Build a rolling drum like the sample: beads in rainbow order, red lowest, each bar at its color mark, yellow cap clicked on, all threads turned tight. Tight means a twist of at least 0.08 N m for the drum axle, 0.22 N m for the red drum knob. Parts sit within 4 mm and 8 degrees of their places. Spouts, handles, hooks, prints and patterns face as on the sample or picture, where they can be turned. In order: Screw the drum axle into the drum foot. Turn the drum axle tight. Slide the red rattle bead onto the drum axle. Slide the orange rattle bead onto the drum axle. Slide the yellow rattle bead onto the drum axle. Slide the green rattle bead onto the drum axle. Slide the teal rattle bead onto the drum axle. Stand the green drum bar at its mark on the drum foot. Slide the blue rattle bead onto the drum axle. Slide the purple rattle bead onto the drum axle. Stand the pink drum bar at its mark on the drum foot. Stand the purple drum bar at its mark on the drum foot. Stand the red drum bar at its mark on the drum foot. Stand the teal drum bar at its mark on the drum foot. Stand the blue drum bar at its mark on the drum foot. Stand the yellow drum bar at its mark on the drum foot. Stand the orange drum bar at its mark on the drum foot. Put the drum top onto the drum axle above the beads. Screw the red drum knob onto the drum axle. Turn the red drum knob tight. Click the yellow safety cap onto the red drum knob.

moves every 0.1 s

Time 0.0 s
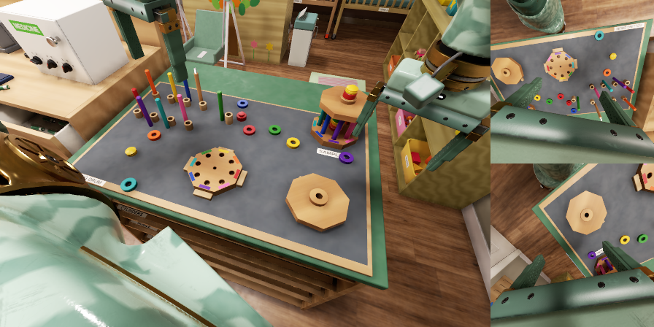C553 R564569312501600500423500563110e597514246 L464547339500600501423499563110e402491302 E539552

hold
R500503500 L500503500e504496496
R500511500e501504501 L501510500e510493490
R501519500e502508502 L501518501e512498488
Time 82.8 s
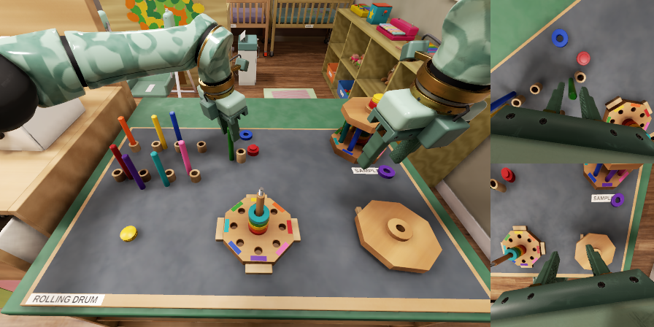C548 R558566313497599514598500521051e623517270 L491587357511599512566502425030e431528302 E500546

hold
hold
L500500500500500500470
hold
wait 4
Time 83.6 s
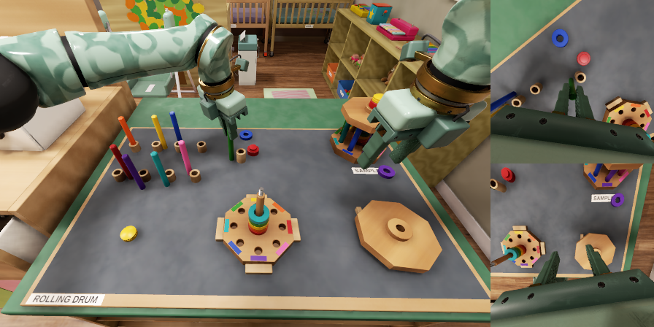C547 R558566313497599514598500521051e623517270 L491587357511599513566502425013e431528302 E500546

L500497499
L499489497
L496482490
L490482474
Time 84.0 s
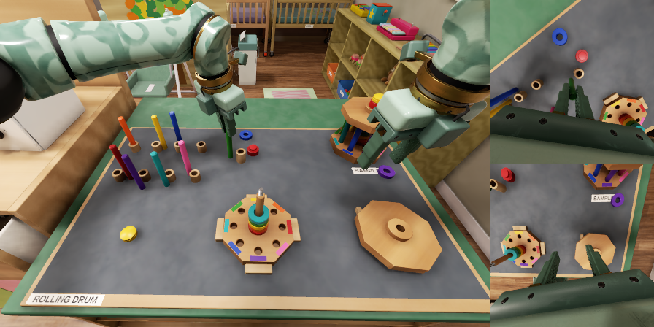C548 R558566313497599514598500521051e623517270 L490582354511599513566502425013e429526302 E500546

L486486458
L488490449
L495492447
L507493448
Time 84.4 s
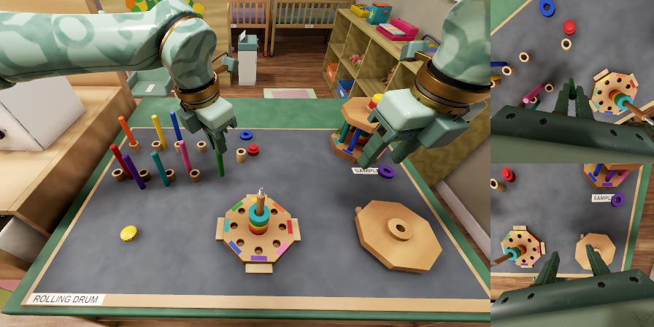C547 R558566313497599514598500521051e623517270 L487578335512598513566502425013e415521297 E500546

L519494450
L526496455
L526499464
L519505476
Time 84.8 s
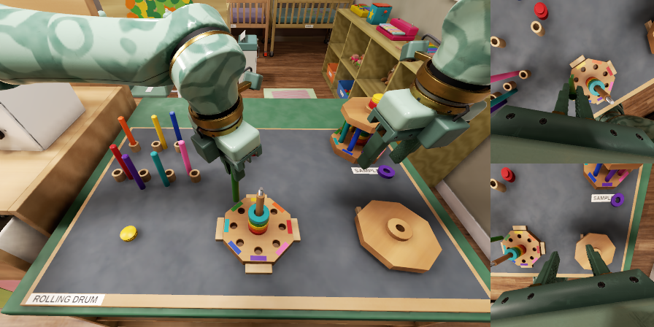C547 R558566313497599514598500521051e623517270 L497577315511599513566502425013e419519298 E500546

L510509487
L504506495
hold
hold
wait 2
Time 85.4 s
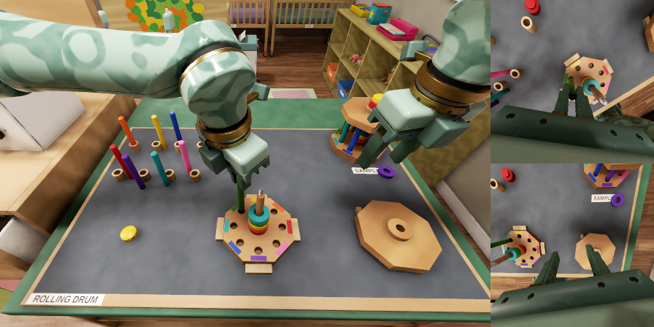C547 R558566313497599514598500521051e623517270 L499579313512599512566501425013e421520299 E500546

L500504499
L500508499500500501500
L500509499
L500509500
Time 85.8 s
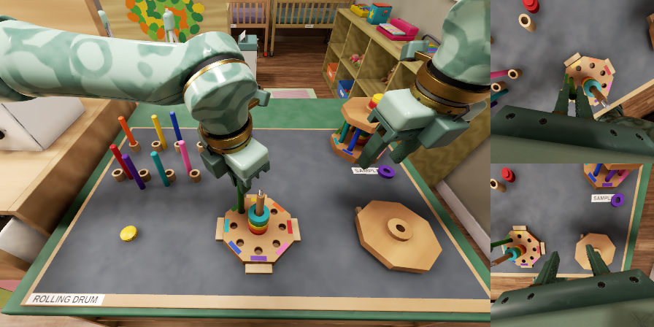C547 R558566313497599514598500521051e623517270 L499582313511599512566502425013e422521299 E500546

L500509499
L500508499
L500504500
L500501500
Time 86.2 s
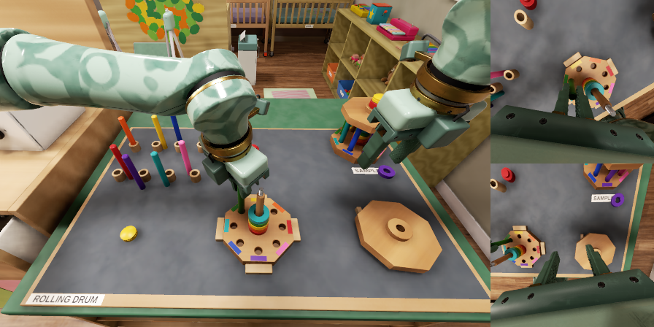C547 R558566313497599514598500521051e623517270 L499586313511599512566502425013e422523300 E500546

hold
hold
L500499499500500500523
hold
hold
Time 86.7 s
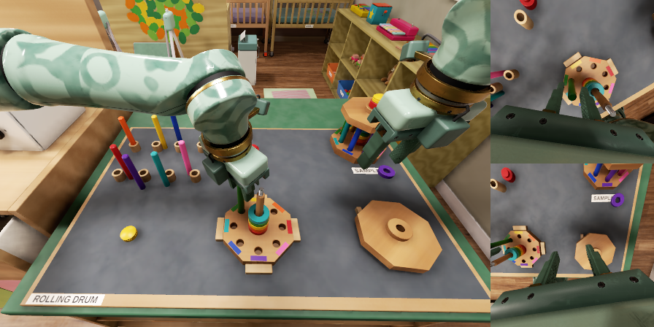C547 R558566313497599514598500521051e623517270 L499586313511599512566502425036e422523300 E500546

hold
L500498500
L500491500
L500482501
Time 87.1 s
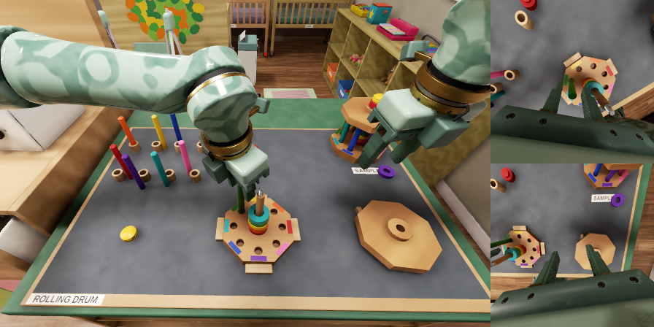C548 R558566313497599514598500521051e623517270 L499585313511599512566502425036e422522299 E500546

L500473509501498499500
L501470519502496498500
L501483535503494496500
L502501547505492495500
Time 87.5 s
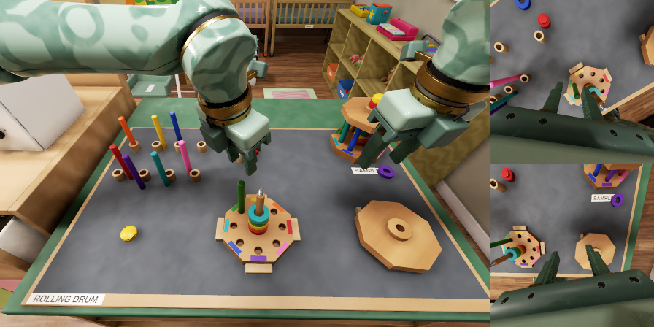C547 R558566313497599514598500521051e623517270 L500574322513598515570502429036e422518299 E500546

L502512552506491495500
L503517552506491495500
L502519551507491495500
L502519550507491495500
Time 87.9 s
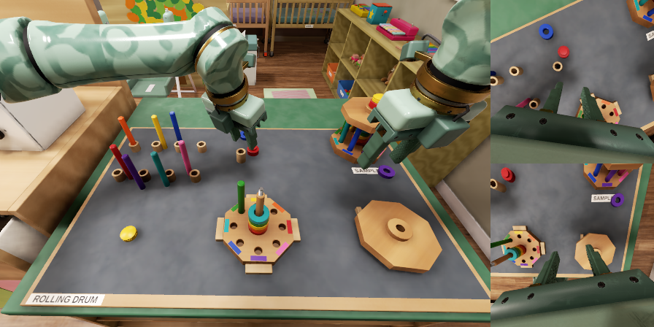C547 R558566313497599514598500521051e623517270 L500580345518595526579502439036e425525301 E500546

L502519550507491495500
L502520550508491496500
L501520548508492496500
L501519545507492496500
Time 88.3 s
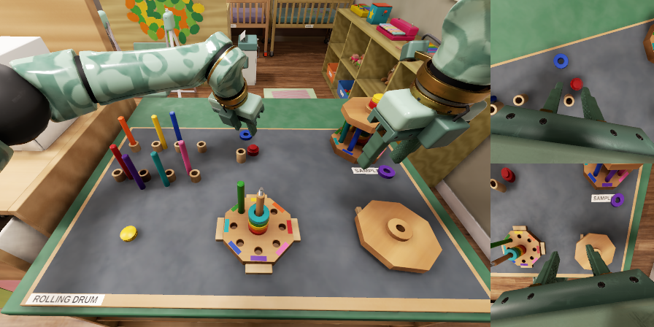C548 R558566313497599514598500521051e623517270 L501589366519591537586502450036e432534303 E500546

L501519541506493497500
L502519537506494498500
L501518525505495498500
L500515513
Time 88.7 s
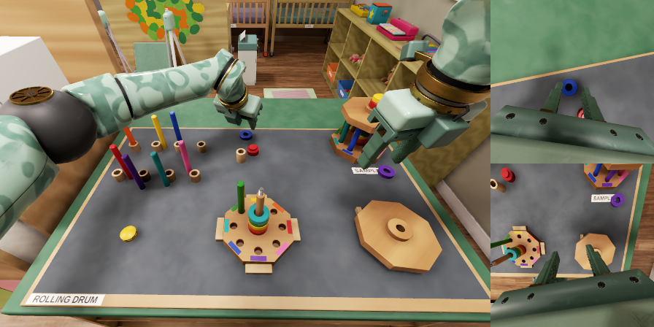C548 R558566313497599514598500521051e623517270 L501597382519587545591502458036e441542304 E500546

L500508506502499500500
hold
hold
hold
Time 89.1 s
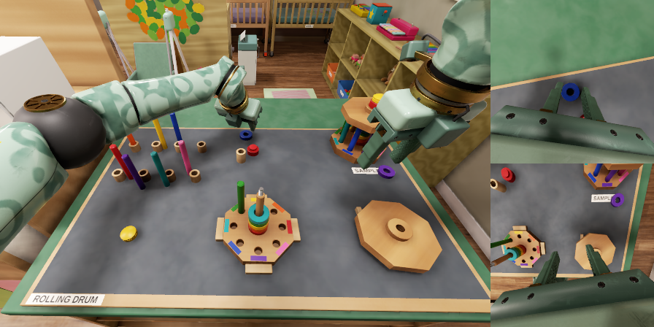C547 R558566313497599514598500521051e623517270 L501599383519586547591503459036e443544304 E500546

L500499499500500500515
hold
hold
hold
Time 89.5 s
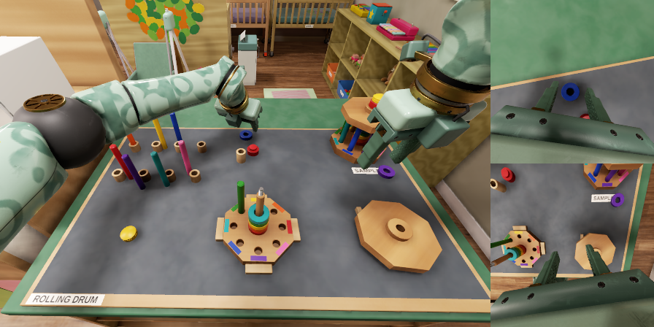C547 R558566313497599514598500521051e623517270 L501599383518586547591503459051e443544304 E500546

L500501500
L500509500
L500516499
L500516499
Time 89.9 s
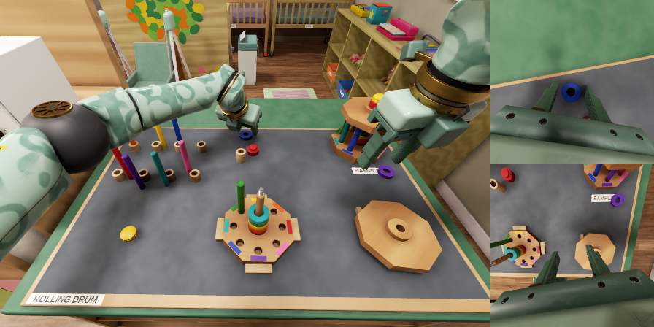C548 R558566313497599514598500521051e623517270 L501604383518586547591503459051e444546304 E500546

L500513500
L500507500
hold
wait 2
L499499499500500500460
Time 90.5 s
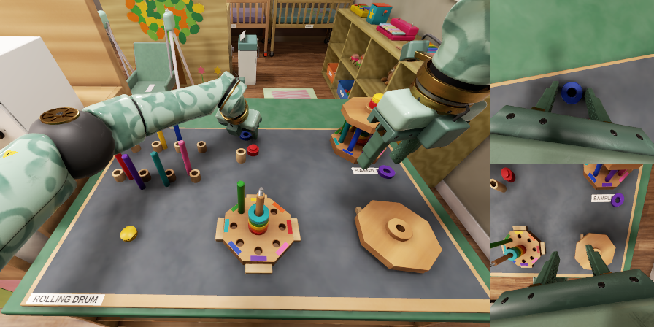C547 R558566313497599514598500521051e623517270 L501606383519586547591503458051e444548303 E500546

L500499499500500500460
L500499500500500500460
L500499500500500500490
L500500499500500500490
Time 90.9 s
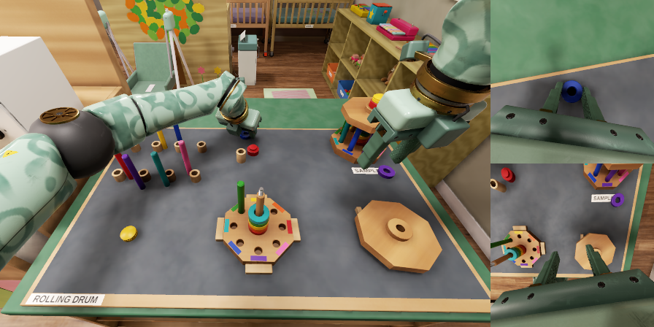C548 R558566313497599514598500521051e623517270 L501606383518586547591503458036e444548303 E500546

L500499499500500500490
L500495499
L500486498
L500478489
